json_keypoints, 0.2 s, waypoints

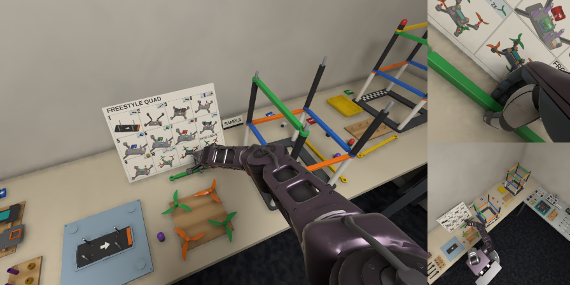R 621 -180 774, 0 0 -100, 100 0 0, 21, tips 13 23 105, 18 56 105, 3 56 105, -10 57 102, -23 58 91. Base. Head -23 47. Camera 125 -33 1480, 63 -26 -73, -39 -92 0
{"arm": {"points": [620.1, -179.6, 894.4, 600.3, -179.7, 774.3, 641.0, -179.6, 774.5], "thumb": [13.0, 23.1, 104.8], "index": [17.8, 56.5, 105.1], "middle": [3.3, 56.4, 105.4], "ring": [-10.3, 56.6, 102.1], "little": [-23.1, 57.9, 91.4]}, "base": [0.0, 0.0, 0.000], "head": [-0.399, 0.821]}

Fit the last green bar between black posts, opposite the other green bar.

{"arm": {"points": [621.0, -180.0, 894.4, 604.0, -179.8, 774.4, 637.4, -179.7, 774.4], "thumb": [13.0, 28.1, 104.8], "index": [17.8, 52.5, 105.1], "middle": [3.3, 51.4, 105.4], "ring": [-10.3, 51.6, 102.1], "little": [-23.1, 52.9, 91.4]}, "base": [0.2, 0.7, -0.001], "head": [-0.399, 0.823]}
